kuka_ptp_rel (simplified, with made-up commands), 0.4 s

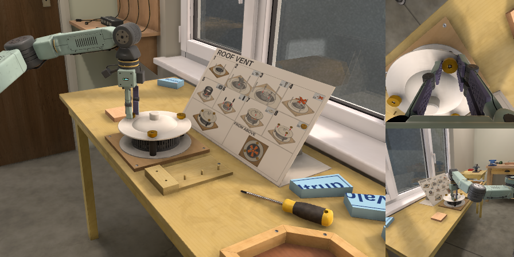R joints -60 98 77 104 79 101 169, 700 58 100, -1 0 -100, 58 81 0, 28. Torso joints 580. Base. Camera 264 -1075 568, 47 79 -40, 86 -50 1

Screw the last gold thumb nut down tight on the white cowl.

PTP_REL {A1 -0.32, A2 0.01, A3 -0.13, A4 0.52, A5 0.24, A6 -0.31, A7 -0.35}
GRIP(43.1)
